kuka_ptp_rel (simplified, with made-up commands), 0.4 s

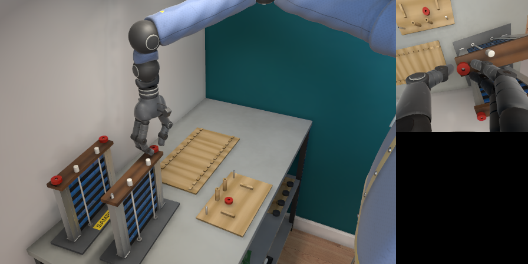R joints 100 29 -109 95 -76 8 81, 806 -135 283, -1 0 -100, 27 96 0, 35, tips 0 -29 177, 15 28 179, -15 28 178. Torso joints 865. Base. Camera 217 637 907, 41 -75 -52, -88 -47 -2

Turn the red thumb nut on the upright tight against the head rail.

PTP_REL {A1 2.85, A2 -1.18, A3 -4.73, A4 0.12, A5 3.49, A6 2.25, A7 -40.57}
GRIP(34.9)
